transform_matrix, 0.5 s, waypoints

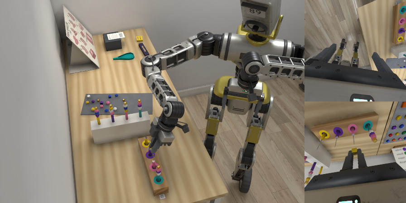R 558 -335 187, 22 -33 -92, 82 57 -1, 14. L 402 -33 340, 0 0 -100, 0 -100 0, 110. Base. Camera 1224 -125 1113, -69 -21 -69, -28 96 -2
right matrix: -0.525 0.821 0.223 0.558 0.750 0.570 -0.335 -0.335 -0.403 -0.008 -0.915 0.187; gripper: 0.014
left matrix: 1.000 0.000 0.000 0.402 0.000 -1.000 0.000 -0.033 0.000 0.000 -1.000 0.340; gripper: 0.110
base: 0.000 0.000 0.000

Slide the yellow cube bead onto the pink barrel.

right matrix: -0.518 0.826 0.220 0.560 0.755 0.563 -0.336 -0.337 -0.402 -0.007 -0.916 0.164; gripper: 0.010
